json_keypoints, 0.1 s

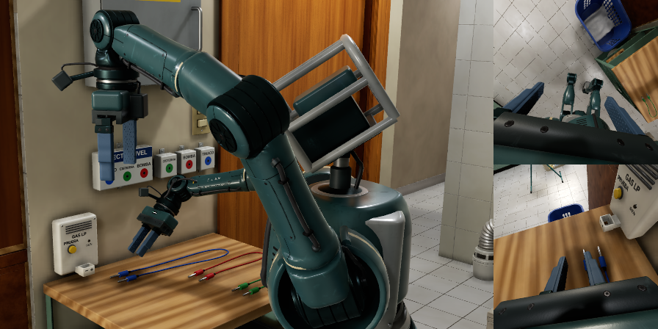R 538 -473 91, 46 55 -70, 76 -65 -1, 31. L 387 154 468, 0 0 -100, 0 -100 0, 110. Base. Camera 85 1125 690, 10 -97 -21, -99 -10 2
{"right": {"points": [483.2, -538.2, 174.6, 519.2, -456.0, 90.9, 557.8, -489.3, 90.3]}, "left": {"points": [386.9, 154.0, 588.1, 387.1, 88.9, 468.1, 387.0, 218.9, 468.0]}, "base": [0.0, 0.0, 0.000]}

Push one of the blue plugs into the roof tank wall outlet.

{"right": {"points": [513.5, -559.8, 151.3, 551.4, -479.3, 67.3, 587.2, -510.5, 66.9]}}
